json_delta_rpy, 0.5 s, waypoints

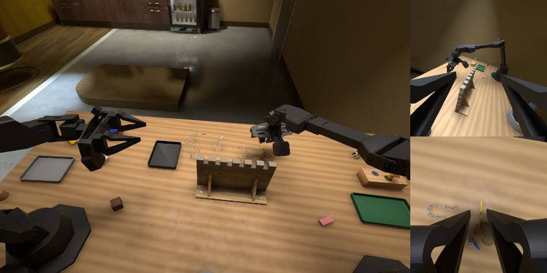R 521 -158 45, 26 5 -96, 26 -97 2, 24. L 256 209 297, 20 -98 -9, -95 -21 22, 66. Camera -52 3 630, 69 10 -72, 15 -99 1

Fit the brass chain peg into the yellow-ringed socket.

{"right": {"position": {"x": 0.0, "y": -5.6, "z": -32.8}, "rotation": {"roll": 0.6, "pitch": 0.7, "yaw": -4.0}, "grip": 0.23}, "left": {"position": {"x": 0.0, "y": 0.0, "z": -0.2}, "rotation": {"roll": 0.0, "pitch": 0.1, "yaw": 0.0}}}
